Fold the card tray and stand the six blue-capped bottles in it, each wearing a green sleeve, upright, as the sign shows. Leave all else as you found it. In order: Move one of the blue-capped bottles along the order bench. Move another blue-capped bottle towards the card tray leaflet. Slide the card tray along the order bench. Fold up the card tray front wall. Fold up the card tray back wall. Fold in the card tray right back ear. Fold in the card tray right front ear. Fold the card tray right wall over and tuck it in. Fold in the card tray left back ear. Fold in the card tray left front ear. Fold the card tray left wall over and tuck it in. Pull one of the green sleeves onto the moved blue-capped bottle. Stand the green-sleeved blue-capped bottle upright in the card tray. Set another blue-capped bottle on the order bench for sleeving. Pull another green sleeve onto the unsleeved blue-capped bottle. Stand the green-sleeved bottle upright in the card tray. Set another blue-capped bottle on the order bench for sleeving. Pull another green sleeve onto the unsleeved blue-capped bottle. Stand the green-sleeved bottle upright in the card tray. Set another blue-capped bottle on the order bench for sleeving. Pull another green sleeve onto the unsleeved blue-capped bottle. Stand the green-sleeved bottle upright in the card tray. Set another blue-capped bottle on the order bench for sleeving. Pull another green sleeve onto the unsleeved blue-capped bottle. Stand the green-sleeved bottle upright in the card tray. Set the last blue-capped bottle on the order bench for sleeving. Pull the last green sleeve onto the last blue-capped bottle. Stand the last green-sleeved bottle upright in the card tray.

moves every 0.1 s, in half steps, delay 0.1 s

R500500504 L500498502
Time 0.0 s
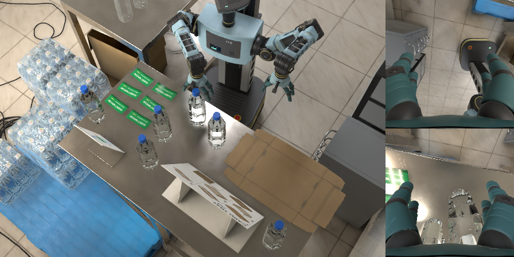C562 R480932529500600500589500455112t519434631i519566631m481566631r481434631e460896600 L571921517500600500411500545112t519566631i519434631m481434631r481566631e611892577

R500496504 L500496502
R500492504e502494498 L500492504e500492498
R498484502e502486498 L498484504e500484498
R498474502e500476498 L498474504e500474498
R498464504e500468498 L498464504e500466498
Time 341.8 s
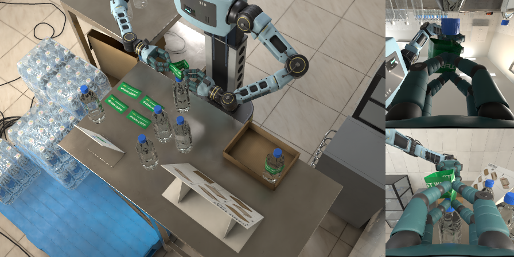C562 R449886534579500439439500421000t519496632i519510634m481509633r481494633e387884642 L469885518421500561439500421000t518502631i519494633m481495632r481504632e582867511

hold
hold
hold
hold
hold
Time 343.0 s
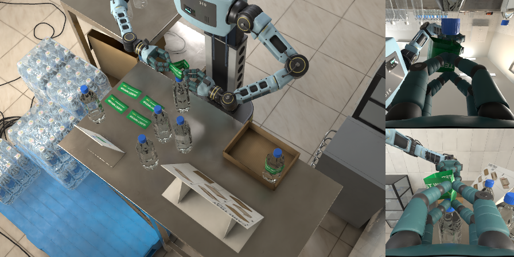C562 R449886534579500439439500421000t519496632i519510634m481509633r481494633e387884642 L469885518421500561439500421000t518502631i519494633m481495632r481504632e582867511

hold
hold
hold
hold
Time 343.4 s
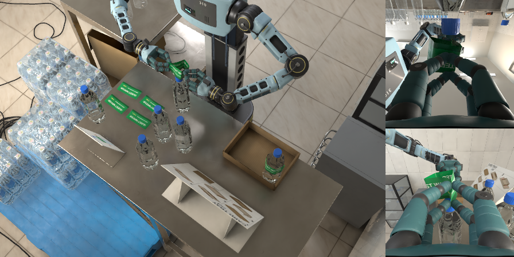C562 R449886534579500439439500421000t519496632i519510634m481509633r481494633e387884642 L469885518421500561439500421000t518502631i519494633m481495632r481504632e582867511

hold
hold
hold
hold
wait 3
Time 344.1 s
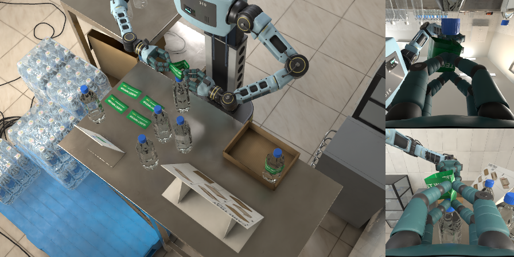C562 R449886534579500439439500421000t519496632i519510634m481509633r481494633e387884642 L469885518421500561439500421000t518502631i519494633m481495632r481504632e582867511

hold
hold
hold
hold
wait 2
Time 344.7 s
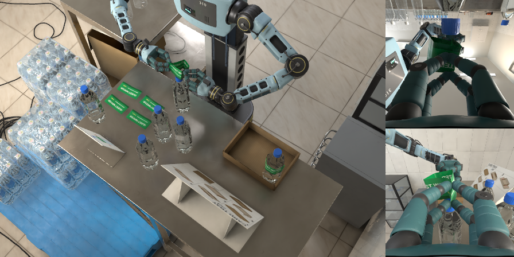C562 R449886534579500439439500421000t519496632i519510634m481509633r481494633e387884642 L469885518421500561439500421000t518502631i519494633m481495632r481504632e582867511

hold
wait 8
Lt500503500i500502498m500500499r500501499
Li500501498
Lt500503500i500501498m500499499r500501499
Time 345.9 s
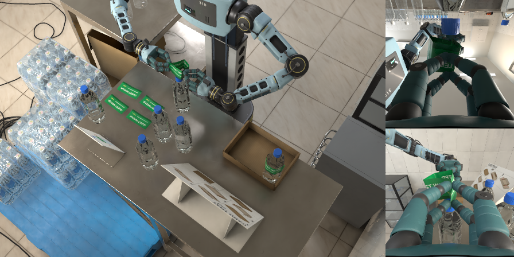C562 R449886534579500439439500421000t519496632i519510634m481509633r481494633e387884642 L469885518421500561439500421000t518503631i519493633m481495632r481505632e582867511

Lt500470479i500543463m500541465r500459464
Lt500466475i500547457m500544459r500455458
Lt500468477i500545459m500543461r500457460
Lt501476482i500538467m500537468r500463468
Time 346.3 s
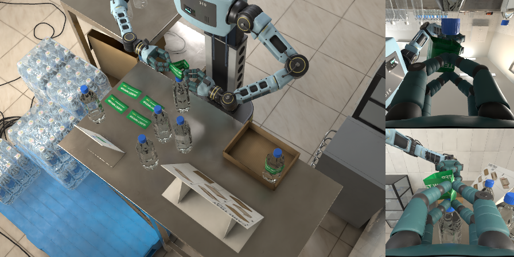C562 R449886534579500439439500421000t519496632i519510634m481509633r481494633e387884642 L469885518421500561439500421000t518503630i519494632m481495631r481504631e582867511

Lt501482487i500532476m500530477r500470477
Lt500488492i500524484m500522485r500478485
Lt500494496i500514491m500513492r500487492
Lt500501499i500504497m500503497r500497497
Lt500501499i500502498m500501498r500499498
Lt500501500
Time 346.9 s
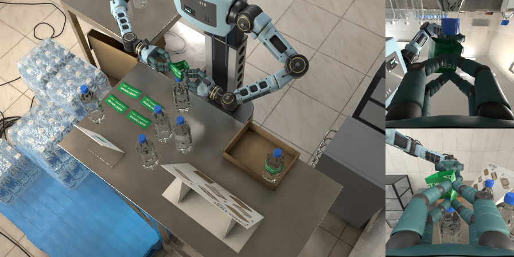C562 R449886534579500439439500421000t519496632i519510634m481509633r481494633e387884642 L469885518421500561439500421000t518505629i519494631m481494630r481506630e582867511

Lm500502499
hold
hold
hold
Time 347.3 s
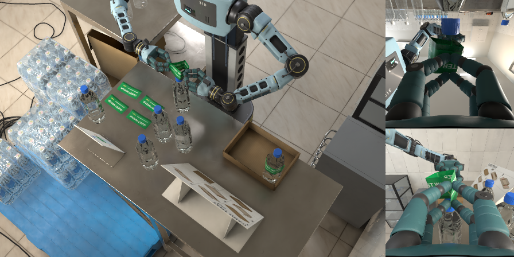C562 R449886534579500439439500421000t519496632i519510634m481509633r481494633e387884642 L469885518421500561439500421000t518507630i519493630m481493630r481507630e582867511

Lt500489497i500514495m500512495r500487495
Lt500478489i500531481m500529482r500470482
Lt500469480i500542464m500540466r500459465
Lt500475481i500538465m500537467r500463467
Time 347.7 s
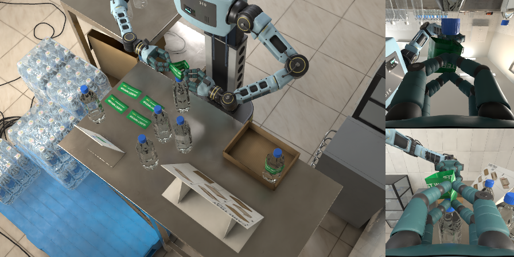C562 R449886534579500439439500421000t519496632i519510634m481509633r481494633e387884642 L469885518421500561439500421000t518503629i519494631m481495629r481504630e582867511

Lt500481486i500532474m500531476r500470476
Lt500488491i500524483m500523484r500478484
R500500502 L500498502t500494496i500515490m500514491r500487491
R496500498 L496500498t500500499i500505497m500504497r500496497
R492502494 L492500496t500503501i500500499m500499500r500501500
R488502492 L488500492
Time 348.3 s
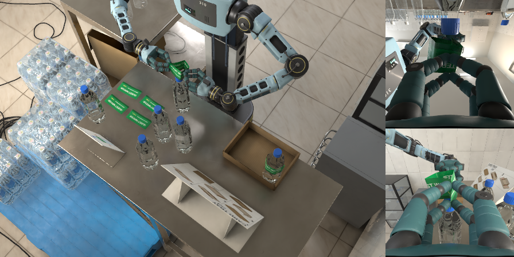C562 R449886533579500439439500421000t519496632i519510634m481509633r481494633e387884641 L469885518421500561439500421000t518506629i519494630m481494629r481506629e582867511

R488506490 L488502490
R490518494 L490514494t500495497i500508495m500509495r500492495
R494530498 L494528498t500484490i500525483m500525482r500475482
R498540502 L498540502t500475481i500535468m500536467r500464467
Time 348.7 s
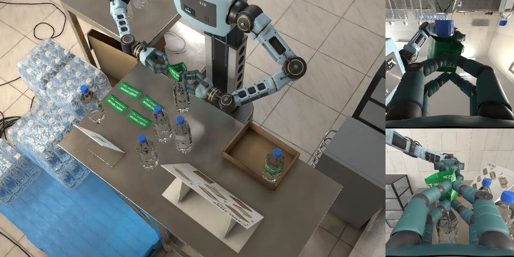C562 R447887532579500439439500421000t519496632i519510634m481509633r481494633e387885640 L467886516421499561439500421000t518507628i519495629m481494629r481506629e580869510

R498544504 L500546504t500480486i500530475m500530475r500470475
R500544504 L500544504t500487492i500522484m500522484r500478484
R500542504e510512500 L500542504t500493496i500514491m500514491r500486491
R500540504e508510500 L500540506t500499500i500505497m500506497r500494497
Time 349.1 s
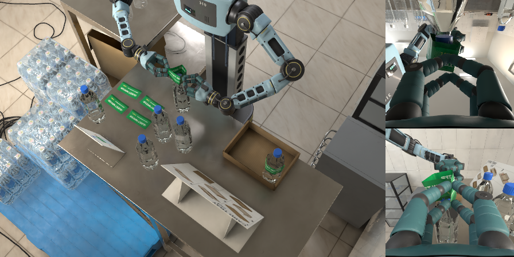C562 R447894532579500439439500421000t519496632i519510634m481509633r481494633e390888641 L467893516421499561439500421000t518505627i519495628m481495627r481505628e579873511

R500536504 L500536506t500503503i500498502m500498502r500502502
R502526504 L500526504t500503502i500498502m500498501
R502516504 Lr500501501
Lt500494498i500509496m500508496r500492496
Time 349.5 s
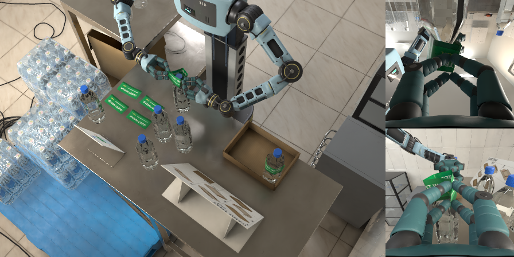C562 R446899532579500439439500421000t519496632i519510634m481509633r481494633e391890641 L467899516421499561439500421000t518509629i519493629m481493629r481508629e577876512

Lt500481490i500526482m500525483r500474482
Lt501473481i500537467m500536468r500464467
Lt501479486i500531475m500530476r500470475
Lt500485491i500523484m500522485r500478484
Lt500492496i500515491m500514492r500486491
R500498502 Lt500498499i500506497m500505498r500494497
R502498500 Lt500503502i500498502m500498502r500502502
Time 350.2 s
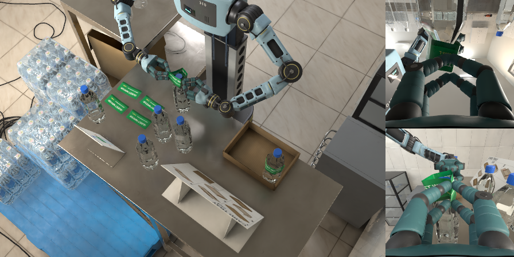C562 R447900532579500439439500421000t519496632i519510634m481509633r481494633e391890641 L467899516421500561439500421000t518506628i519495628m481495627r481506628e577876512

Li500498501r500501501
Lm500499501
Lt500495497i500507496m500507496r500492496
Lt500483490i500525483m500524483r500476483
Lt500474481i500536468m500535468r500465468
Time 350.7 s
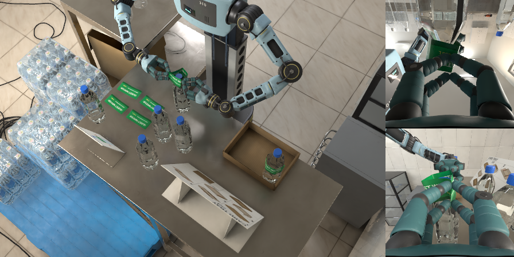C562 R447900532579500439439500421000t519496632i519510634m481509633r481494633e391890640 L467899516421500561439500421000t518507628i519495628m481494628r481506628e577876512

Lt500480486i500530475m500529475r500471475
Lt500486491i500522484m500521484r500478484
Lt500493496i500514491m500514492r500486492
Lt500498500i500505498m500505498r500494498
Lt500503502i500497502m500498502r500502502
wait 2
Lt500494498i500508496m500508496r500492496
Lt500481490i500526483m500524483r500476483
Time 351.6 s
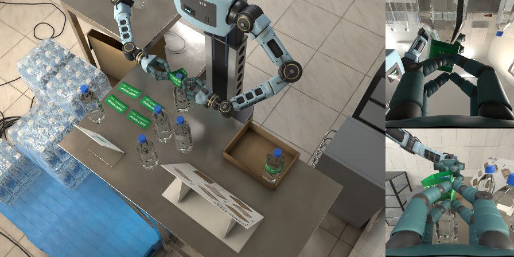C562 R447900532579500439439500421000t519496632i519510634m481509633r481494633e391890640 L467899516421500561439500421000t518509629i519493629m481493629r481507629e577876512

Lt500473482i500537468m500535469r500465468
Lt500479486i500531475m500529476r500471476
Lt500485491i500523483m500521485r500478484
Lt500491496i500515491m500514492r500486492
Lt500498499i500506497m500505498r500494498
Lt500503502i500498501m500498502r500502502
Li500498501
hold
Lt500493496i500511494m500511494r500489494
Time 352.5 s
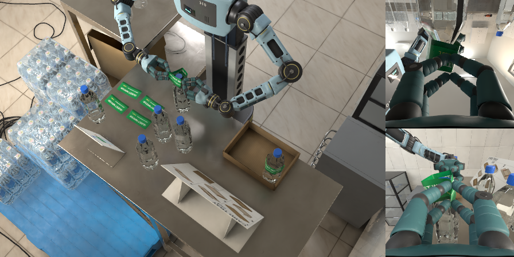C562 R447900532579500439439500421000t519496632i519510634m481509633r481494633e391890640 L467899516421500561439500421000t518509630i519493629m481493629r481508629e577876512

Lt500481488i500527480m500526480r500473480
Lt500474481i500535468m500534468r500465467
Lt500481487i500528478m500527478r500472477
Lt500487492i500520486m500520486r500480485
Lt500493497i500511493m500512494r500487493
Lt500499500i500503499m500503499r500496499
Lt500503502i500497502m500497502r500501502
Lm500498502
hold
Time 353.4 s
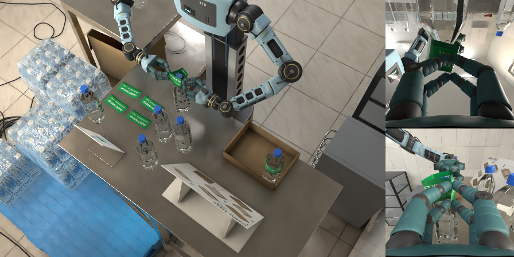C562 R447900532579500439439500421000t519496632i519510634m481509633r481494633e391890640 L467899516421500561439500421000t518509629i519493629m481492629r481508629e577876512

Lt500491496i500512494m500511494r500489493
Lt500479488i500529480m500528480r500472480
Lt500473481i500536468m500536467r500464467
Lt500480487i500529477m500529477r500472477
Lt501486492i500521485m500521486r500479486
Lt501493496i500513492m500512493r500488493
Lt500499500i500503498m500504499r500496499
Lt500503502i500497502m500498502r500502502
hold
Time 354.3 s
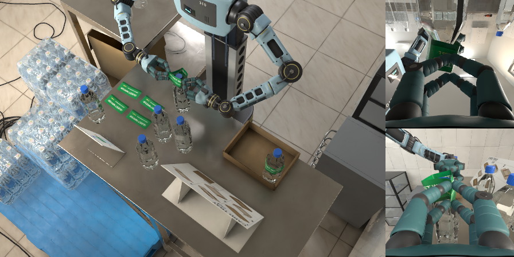C562 R447900532579500439439500421000t519496632i519510634m481509633r481494633e391890640 L467899516421500561439500421000t518507628i519495628m481494628r481506628e577876512

R500498504 L506500504i500499501
R502500508 L520502502t500493497i500510495m500510495r500490495
R504502512 L532504502t500487494i500518490m500517490r500482490
R506504516 L530506502t500494497i500509495m500508495r500491495
R506506518 L522508502t500507501i500494501m500493501r500506501
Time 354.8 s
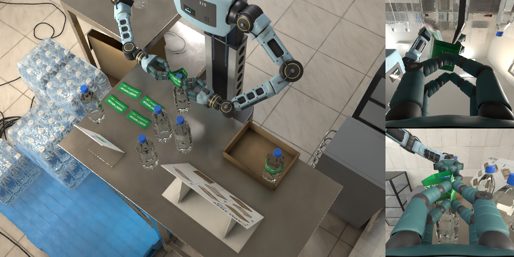C562 R447900532579500439439500421000t519496632i519510634m481509633r481494633e391890641 L469899516421500561439500421000t518506629i519495628m481494628r481506628e579875512

R504514516 L510510502t500514502i500485503m500484503r500516503
R502524514 L504512500t500513502i500485503m500485503
R502530510 L502512502t500507501i500490502m500490502r500510502
R504530504 L502512502t500501501i500497501m500497501r500503501
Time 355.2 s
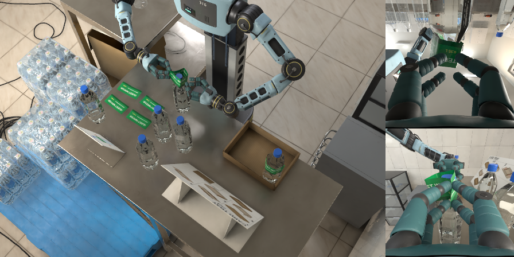C562 R448902534579500439439500421000t519496632i519510634m481509633r481494633e392890643 L471901516421500561439500421017t518518630i519485630m481483630r481517630e580874513

R506530500 Lt500498500m500501500r500499500
R506526496 Lt500498500i500501500m500502500r500498500
Lt500498500i500502500m500503500r500498500
Lr500498500
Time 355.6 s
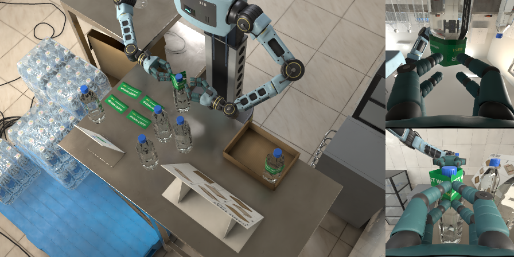C562 R448907534579500439439500421000t519496632i519510634m481509633r481494633e394892643 L472902516421500561439500421020t518518631i519482631m481481631r481519631e580875513

R502504502 Lt500499500r500498500
Lt500499500i500501500m500501500
Lt500499500i500501500m500501500
Lm500501500r500499500
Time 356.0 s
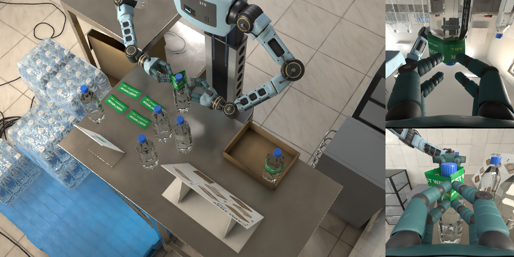C562 R448908534579500439439500421000t519496632i519510634m481509633r481494633e394893642 L472903516421500561439500421017t518517631i519483631m481483631r481517631e580875513

Lt500499500i500501500
Li500501500m500502500r500499500
Lr500499500
hold
hold
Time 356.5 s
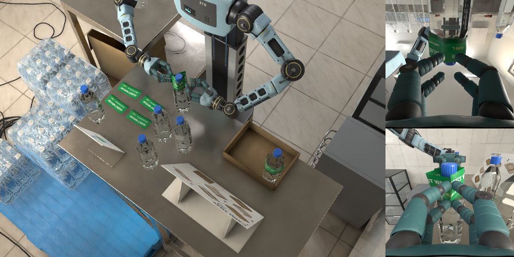C562 R448908534579500439439500421000t519496632i519510634m481509633r481494633e394893642 L472903516421500561439500421015t518515631i519485631m481485631r481515631e580875513

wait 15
Rt500505498i500490496
Rt500500498i500494496m500495497r500503497
Rt500492499i500502497m500503498r500494498
Rt500488499i500506498m500507498r500489498
Rt500489500i500508499m500509499r500489499
Ri500506500m500506500
